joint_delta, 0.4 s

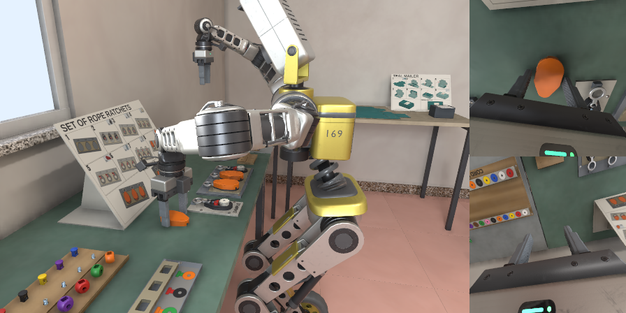R joints 144 56 -113 90 -61 113 39, 390 -329 313, 0 0 -100, 9 100 0, 62. L joints 110 65 -121 125 -90 75 36, 353 262 16, 0 0 -100, -36 -93 0, 62. Torso joints 287. Base. Camera 104 984 425, 12 -94 -31, -99 -12 0

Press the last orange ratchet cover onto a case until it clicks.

L500500500500500500500460 B500500500
